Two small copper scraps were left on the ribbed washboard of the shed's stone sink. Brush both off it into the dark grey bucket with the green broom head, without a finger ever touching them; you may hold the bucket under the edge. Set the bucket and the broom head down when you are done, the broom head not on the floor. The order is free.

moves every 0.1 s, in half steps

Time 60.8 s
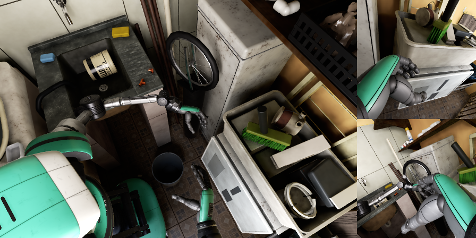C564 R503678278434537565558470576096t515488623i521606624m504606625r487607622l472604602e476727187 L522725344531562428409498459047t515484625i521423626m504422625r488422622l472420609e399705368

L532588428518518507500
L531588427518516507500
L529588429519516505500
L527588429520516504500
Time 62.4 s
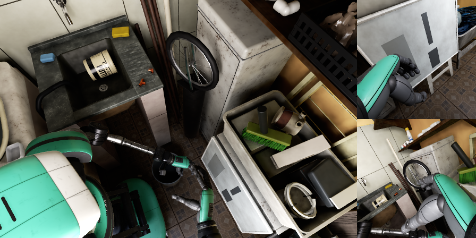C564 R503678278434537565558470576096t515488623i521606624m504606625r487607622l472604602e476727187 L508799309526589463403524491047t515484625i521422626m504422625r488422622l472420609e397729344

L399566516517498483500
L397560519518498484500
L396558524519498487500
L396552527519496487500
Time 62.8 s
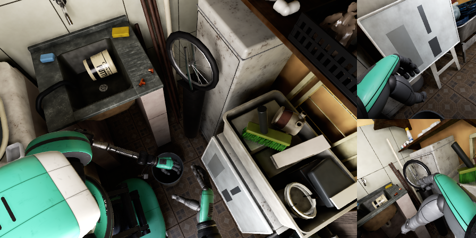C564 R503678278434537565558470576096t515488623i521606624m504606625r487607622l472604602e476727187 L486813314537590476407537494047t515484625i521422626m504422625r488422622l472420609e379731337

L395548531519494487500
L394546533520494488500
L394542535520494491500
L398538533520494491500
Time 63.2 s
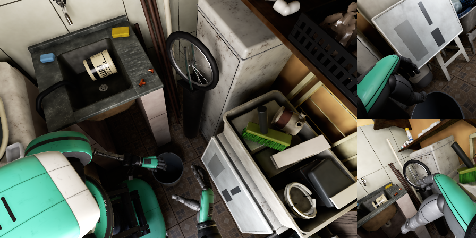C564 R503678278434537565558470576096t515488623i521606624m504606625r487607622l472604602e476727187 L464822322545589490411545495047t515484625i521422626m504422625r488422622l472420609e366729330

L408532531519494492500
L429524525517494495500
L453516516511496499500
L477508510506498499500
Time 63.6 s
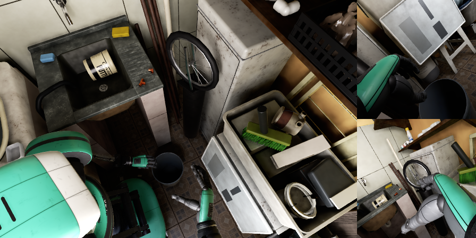C564 R503678278434537565558470576096t515488623i521606624m504606625r487607622l472604602e476727187 L452827327549587501413549497047t515484625i521422626m504422625r488422622l472420609e360728325

L491504505
hold
hold
hold
R500504500 L500502500
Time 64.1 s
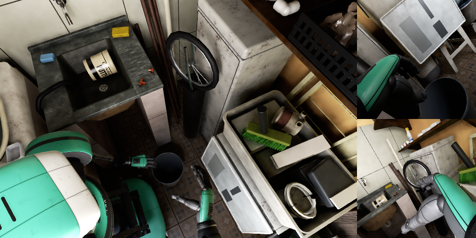C564 R503678278434537565558470576096t515488623i521606624m504606625r487607622l472604602e476727187 L451827327549587501413549497047t515484625i521422626m504422625r488422622l472420609e360728325

R502514501499500502500e509508486 L498514499e500514497
R503530500e514518476 L498528499e498526496
R503544500e519534474 L497542497500500503500e500540497
R504550501e513540477 L498548499e504544498
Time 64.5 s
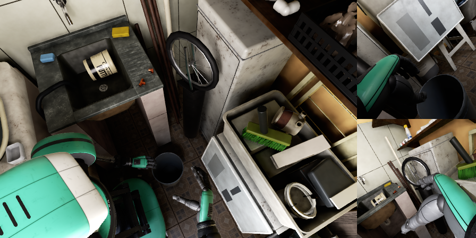C564 R503685279434537565558471576096t515488623i521606624m504606625r487607622l472604602e478731183 L450834327548588501412548497047t515484625i521422626m504422625r488422622l472420609e360733324

R502558501e509544479 L498556499e510550498
R500552500500500500500e511544483 L500552500e508548499
R500550500e511546486 L498550499e504546501
R500544500e513546490 L500546500e503544503
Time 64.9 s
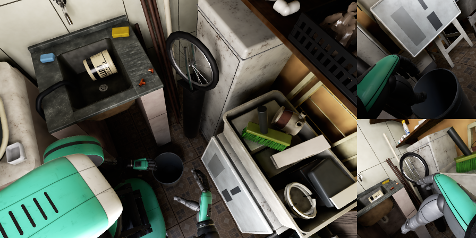C564 R504697279434537565558471576096t515488623i521606624m504606625r487607622l472604602e480740179 L450845327547588501412547497047t515484625i521422626m504422625r488422622l472420609e361742324

R500542500e515546491 L500542500e500542503
R500540500e516546493 L500540500e499542502
R500542500499500502500e516548493 L500542500e499542502
R500546500e513550493 L500546500e503544500
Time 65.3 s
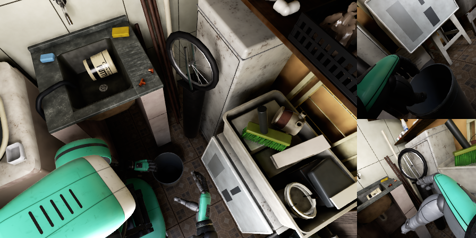C564 R504706279434537565559472576096t515488623i521606624m504606625r487607622l472604602e483749177 L450854327547588501412547497047t515484625i521422626m504422625r488422622l472420609e362751324

R500544500e513550493 L502544501e502544501
R500542500e516548493 L500542500e502542501
R498540499e516548493 L501540498e500542503
R498538499501500498500e518548494 L503540500e500542503
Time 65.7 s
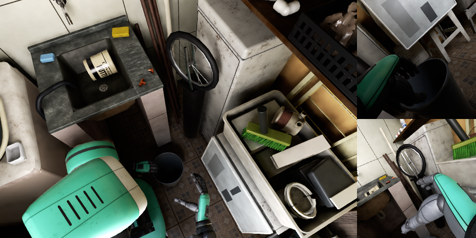C564 R504714279434537565559472576096t515488623i521606624m504606625r487607622l472604602e486759176 L450863326547588501412547497047t515484625i521422626m504422625r488422622l472420609e362760325

R498538499e521548494 L503538503e500542503
R498530499e528546494 L503532503e496538502
R496518499e529534495 L504520501500500497500e494528501
R496504499501500498500e519514495 L504506501e496514499
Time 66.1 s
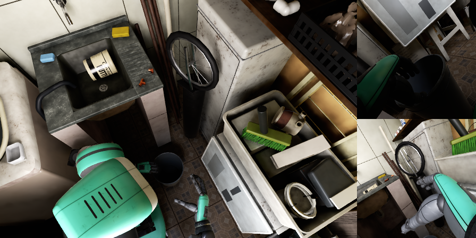C564 R503720279434538565559471576096t515488623i521606624m504606625r487607622l472604602e491768175 L451868327548588501412548497047t515484625i521422626m504422625r488422622l472420609e362767325

hold
hold
hold
hold
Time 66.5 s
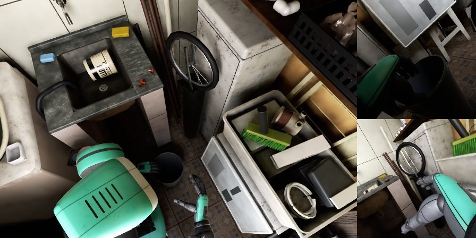C564 R503719278434538565558471576096t515488623i521606624m504606625r487607622l472604602e492768174 L451868327549587501413549497047t515484625i521422626m504422625r488422622l472420609e361768325

L500502500
L499506502
L497514500
L496526499
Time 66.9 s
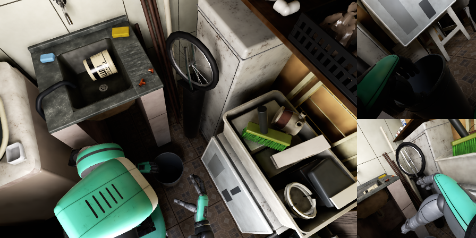C564 R503719279434538565558471576096t515488623i521606624m504606625r487607622l472604602e492768174 L451870327549587501413549497047t515484625i521422626m504422625r488422622l472420609e362768325

L496538499500502500500
L494548501
L496552502
L497554500
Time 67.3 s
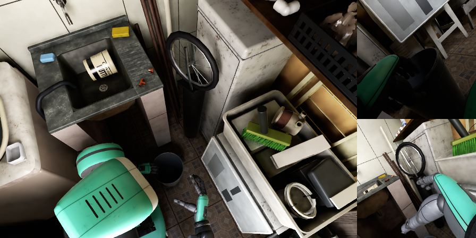C564 R503719279434538565558471576096t515488623i521606624m504606625r487607622l472604602e492768174 L450879327549587501413549498047t515484625i521422626m504422625r488422622l472420609e368774325

L500554500
L500546500t500494500i500505500m500505500r500505500l500506500
L498534499
L498520499t500494500i500505500m500505500r500505500l500506500
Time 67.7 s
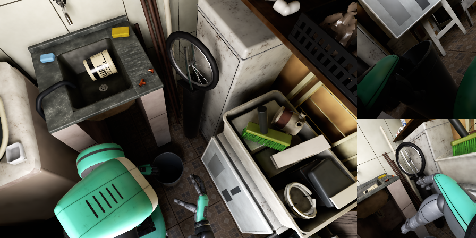C564 R503719279434538565558471576096t515488623i521606624m504606625r487607622l472604602e492768174 L450888327549587501413549498037t515479625i521427626m504426625r488426622l472425609e377780324

L498510499t500495500i500506500m500505500r500505500l500506500
Lt500495500i500506500m500505500r500505500l500505500
Lt500495500i500506500m500505500r500505500l500505500
Lt500495500i500506500m500505500r500505500l500505500
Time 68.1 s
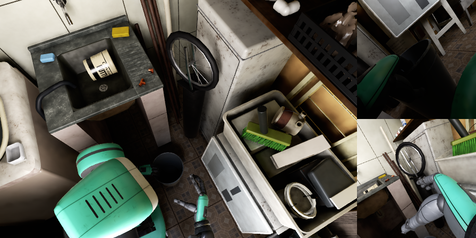C564 R503719279434538565558471576096t515488623i521606624m504606625r487607622l472604602e492768174 L450889327549587501413549498025t515474625i521434626m504432625r488432622l472432609e378780323

Lt500494500i500506500m500505500r500505500l500505500
Lt500494500i500506500m500505500r500505500l500505500
Lt499494500i500506500m500505500r500505500l500505500
Lt499494500i500506500m500505500r500505500l500505500
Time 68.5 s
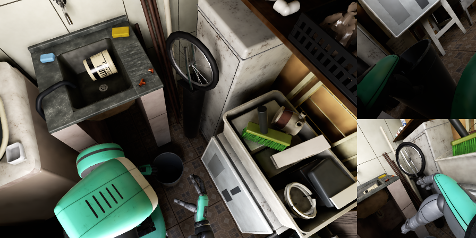C564 R503719279434538565558471576096t515488623i521606624m504606625r487607622l472604602e492768174 L450889327549587501413549498012t515467625i521441626m504439626r488439622l472438609e378780323

Lt500499500i500501500m500505500r500505500l501505500
Lt500499499m500505500r500505500l501505500
Lm500506500r500505500l500505500
L500500500500500500500m500506499r500506500l500505500
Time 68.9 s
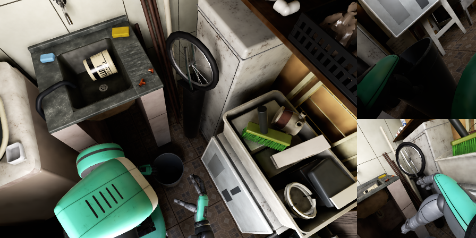C564 R503719279434538565559471576096t515488623i521606624m504606625r487607622l472604602e492768174 L450889327548588501413548498009t515467625i521441626m504446626r488445622l472444609e378780324

Lt500495499i500504499m500501499r500505500l500501500
Lt502477491i499513495m500504497l501501500
L500498500t504466484i499519492m500506496l500502499
L502492501t504464482i499518492m500507496l500502499
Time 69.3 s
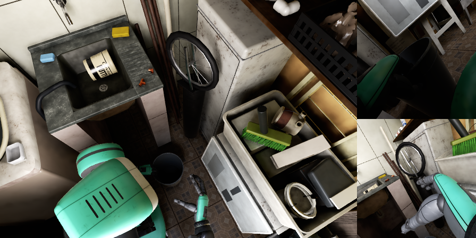C564 R503720279434538565559471576096t515488623i521606624m504606625r487607622l472604602e492768174 L450889327547588501412547498000t516462623i521445624m504451622r488449622l472446609e378780324

L503480505t504464481i499518492m501505498l501503499
L511468519501494498500t504461477i499520490m501505498
L518462535501486498500t505461476i499521489m501505497
L528468554501478496500t505460476i500523489m500508496l501503499
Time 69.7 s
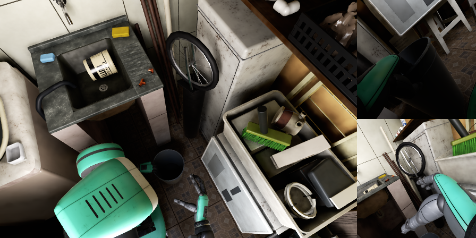C564 R503719279434538565558471576096t515488623i521606624m504606625r487607622l472604602e492768174 L452883332546588504412547492000t517461623i520445624m505452622r488449622l473446609e374777324

L534480566502472494500t504460476i500523489r500502500l501503499
L532490565502468494500
L527496555503468497500
L522498543503468497500
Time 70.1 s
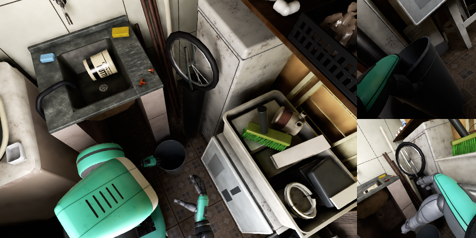C564 R503720279434538565558471576096t515488623i521606624m504606625r487607622l472604602e492768174 L459882345546588514416548474000t517461623i520445625m504452622r487450622l473446609e375779321

L516498534503468497500r501505497
L510496523501470498500
L506496518501474498500
L504496511503480497500
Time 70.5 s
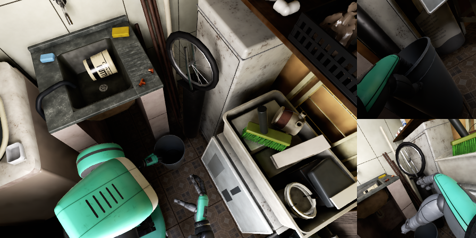C564 R503719279434538565558471576096t515488623i521606624m504606625r487607622l472604602e492768174 L460882351542588522423548458000t517461623i520446625m504453622r488452621l473447609e378781313

L502498507504486498500
hold
hold
hold
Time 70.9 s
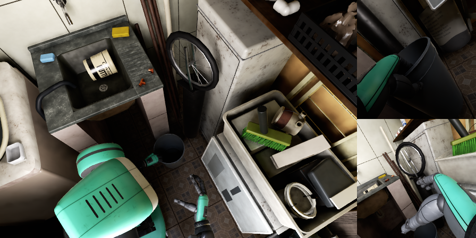C564 R503720279434538565558471576096t515488623i521606624m504606625r487607622l472604602e492768174 L461882351541588524425548455000t517461623i520446625m504453622r488452621l473447609e380782309

L495500509t503460476
L488504521502500501500
L480510535500500503500
L479514539499500504500
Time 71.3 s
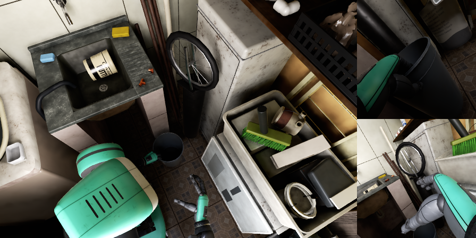C564 R503720279434538565559471576096t515488623i521606624m504606625r487607622l472604602e492768174 L458884356539589524424546454000t517461623i520446625m504453622r488452621l473447609e380782312

L485522529500500503500
L493524512
L497520503t502460476i499522489m501508495
L499514502500500500500t500469484i500517492m501506496r501503499
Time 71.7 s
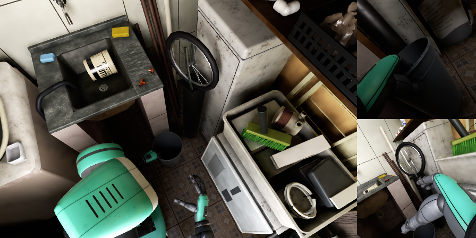C564 R503720279434538565559471576096t515488623i521606624m504606625r487607622l472604602e492768174 L457889359538590523423544454000t517461623i521445625m504453622r488452621l473447609e383784317

Lt500489496i500506498m500502499r500501500l500501500
L498504496t499500500i497499500m500499500r500499500l499500500
R500500500 L498506496t499499499i495497500m500498500l499500500
Lt499501499i499498499m500498500r500498500l500498500
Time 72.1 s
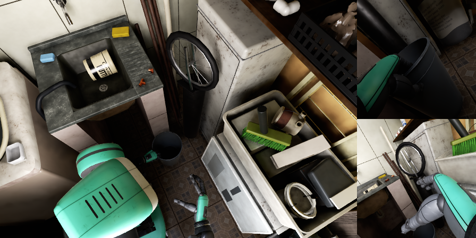C564 R503720278434538565559471576096t515488623i521606624m504606625r487607622l472604602e492768174 L457889359538590523423544454001t517463624i521443625m504451622r488451621l473446609e384784317

Lt499502499i499499499m500497500r500497500l500497500
Lt499505500i499495500m499492501r500492500l500494500
Lt498511501i500488501m499484502r500487500l499490500
Lt499514501i500480500m500481502r500483500l499486501
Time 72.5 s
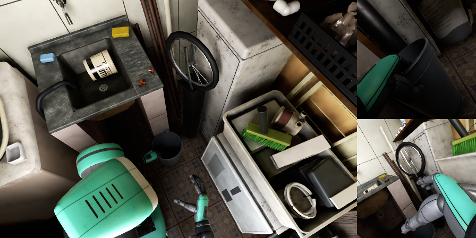C564 R503720278434538565559471576096t515488623i521606624m504606625r487607622l472604602e492768174 L456889359538590523423544454020t516471624i520433625m503439624r488440621l473437609e384784317

Lt499513501i501480500m500483502r500482500l498484500
Li501492500r500488500l500489500
Li501502500l500493499
Li500505500
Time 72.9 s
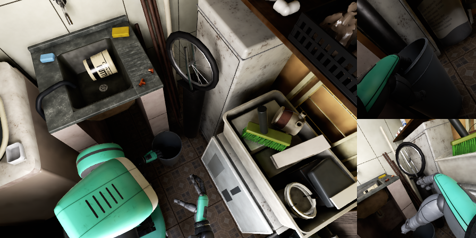C564 R503719278434538565559471576096t515488623i521606624m504606625r487607622l472604602e492768174 L457889359538590523423544454042t515481624i521423625m504425625r488425621l472423609e385784317

Li500504500l500499500
hold
hold
R498494499 L502494501
R498482499e498480496 L503484503e501486498
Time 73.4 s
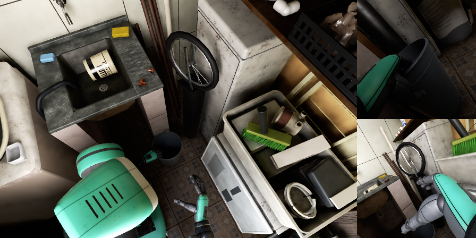C564 R503719278434538565559471576096t515488623i521606624m504606625r487607622l472604602e492768174 L457889359538590523423544454041t515482624i521425625m504425625r488425621l472422609e384784317

R496466499501500498500e492460494 L506468502501500498500e506472499
R496452499e488442493 L506454502e508456499
R496446499500500497500e488438496 L503446500501500498500e501450496
R498444499e490436497 L500444500e497448495
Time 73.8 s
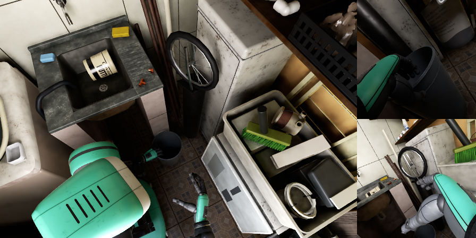C564 R502709278435538566558469576096t515488623i521606624m504606625r487607622l472604602e491758173 L458879359539589524423546455041t515482624i521425625m504425625r488425621l472422609e385777316

R500448500e490440497 L500446500e498448496
R500454500e485442496 L499454502e503452500
R500458500e485446496 L498456499e507454501
R500458500e485446496 L498458499e507454501
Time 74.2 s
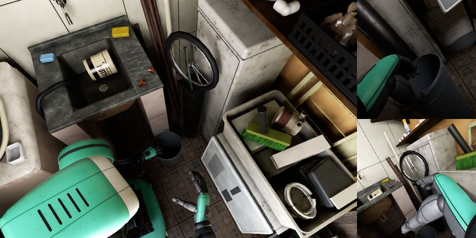C564 R502699278435538565558469576096t515488623i521606624m504606625r487607622l472604602e488746173 L458869359539589524424546455041t515482624i521425625m504425625r488425621l472422609e385766316

R500458500e487446497 L498456499e507454501
R500458500e487448497 L498458499e509454502
R502460501e486448499 L498460499e512454502
R502460501e488448498 L498460499e512454502
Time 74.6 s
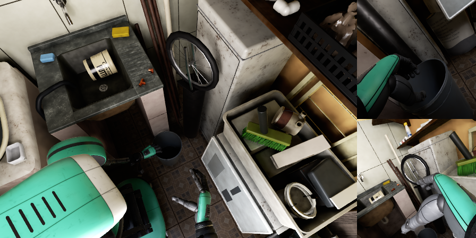C564 R502691278435538565558469576096t515488623i521606624m504606625r487607622l472604602e486735172 L458861359539589524424546454041t515482624i521425625m504425625r488425621l472422609e386757316

R502460501e488448498 L496460499e507454501
R500462500499500502500e488450498 L496462499499500502500e510454500
R502466501e487452497 L496466499e517454504
R503474500e483454496 L497472497e536454509
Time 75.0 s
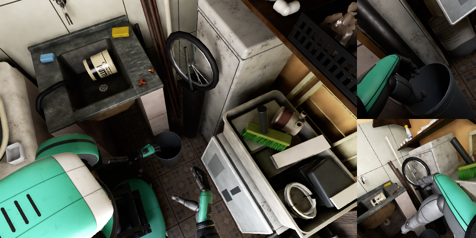C564 R502683278434538565558470576096t515488623i521606624m504606625r487607622l472604602e484725172 L457853359539589523423545454041t515482624i521425625m504425625r488425621l472422609e389748316

R503486500e488470496 L496484499e532468508
R502498501e494488498 L497496497499500502500e516488503
Re501500498 L497504500
hold
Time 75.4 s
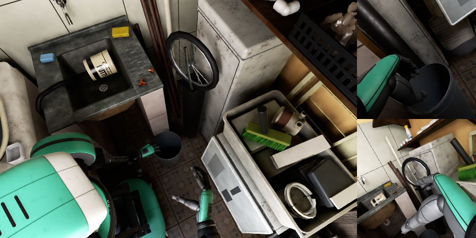C564 R503683279434538565558471576096t515488623i521606624m504606625r487607622l472604602e482721171 L456852358538590523423544454041t515482624i521425625m504425625r488425621l472422609e393744317

R500494500500500500500
hold
Lt500503500i500497500m500497500r500497500l500497500
L504494501t500508500i500492500m500492500r500492500l501495500
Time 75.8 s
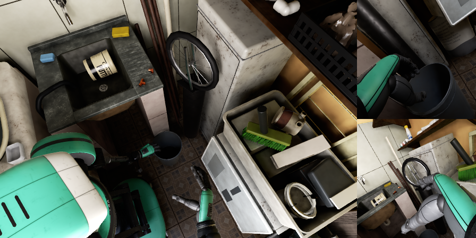C564 R503682279434538565558471576096t515488623i521606624m504606625r487607622l472604602e482721171 L456852359538590523423544454044t515483624i521424625m504424625r488423621l472421609e393744317

L512488502501500498500t500507500l501495500
L533468504499498494500l500495500
L556446504498498490500
L573428505497498487500
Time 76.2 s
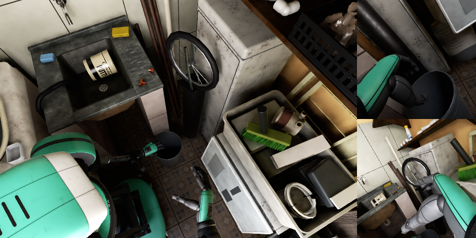C564 R503682279434538565558471576096t515488623i521606624m504606625r487607622l472604602e482721171 L464845359541588522425547453056t515489624i521418625m504417625r488417621l473415609e388744315

L580420506497496485500
L585418507495496483500
L585416510495496483500
L581412509494498485500
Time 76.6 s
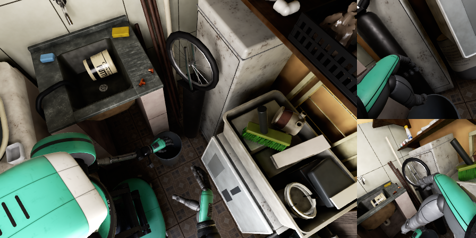C564 R503682279434538565558471576096t515488623i521606624m504606625r487607622l472604602e482721171 L481828361550584521432553450056t515489624i521417625m504417625r488417621l473414609e385744311

L576406508494500488500
L571402508496500489500
L566400510495500491500
L564398510495502491500
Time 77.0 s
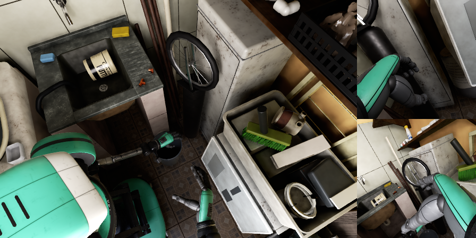C564 R503682278434538565558471576096t515488623i521606624m504606625r487607622l472604602e482721171 L495808363555581518435555447056t515489624i521417625m504417625r488417621l473414609e385744309

L561396511495502493500
R500500500 L558394511497502495500
L554392510497502495500
L551392510497504495500
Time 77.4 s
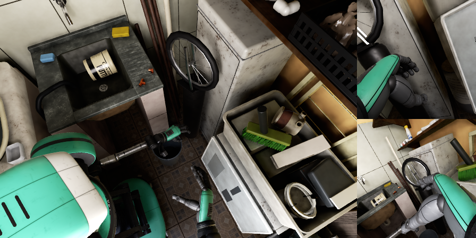C564 R503682278434538565558471576096t515488623i521606624m504606625r487607622l472604602e482721171 L506786365559580514437556447056t515489624i521417625m504417625r488417621l473414609e388744308

L551390510495504496500
L550390512497504497500
L548388511497504497500e534500525
L545388511498504499500e527496553
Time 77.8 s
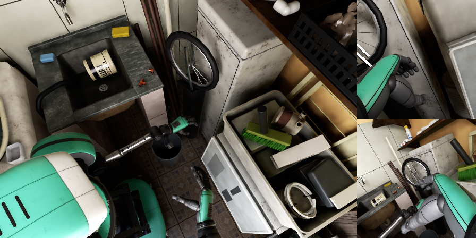C564 R503682278434538565558471576096t515488623i521606624m504606625r487607622l472604602e482721171 L516764366560579511436556448056t515489624i521417625m504417625r488417621l473414609e395745311

L545388511497504497500e524490576
L545388511497504497500e526484585
L546388506494504498500e539482573
L547388502493506497500
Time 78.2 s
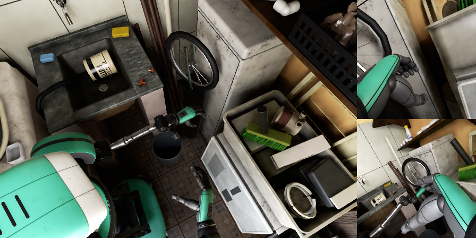C564 R503682279434538565558471576096t515488623i521606624m504606625r487607622l472604602e482721171 L525741368562578506435555448056t515489624i521417625m504417625r488417621l473414609e401742326

L552392496492506494500
L555392493491506492500
L556394488488506493500
L557396484486508491500
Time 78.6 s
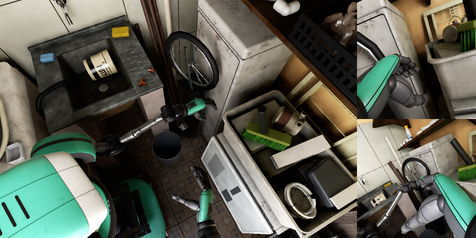C564 R503682278434538565558471576096t515488623i521606624m504606625r487607622l472604602e482721171 L536720366565576498435554447056t515489624i521417625m504417625r488417621l473414609e415738332

L559398478485508490500
L561402475482508491500
L564404469479508491500e570452525
L566408466475510490500e567446526
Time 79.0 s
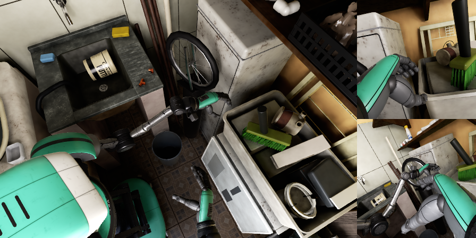C564 R503682278434538565558471576096t515488623i521606624m504606625r487607622l472604602e482721171 L549700359569570484435551444056t515489624i521417625m504417625r488417621l473414609e431730336

L567412464472512490500e565440524
L568416457468512492500e565436519
L569420453468512495500e559430522
L565430455467512496500e553432517
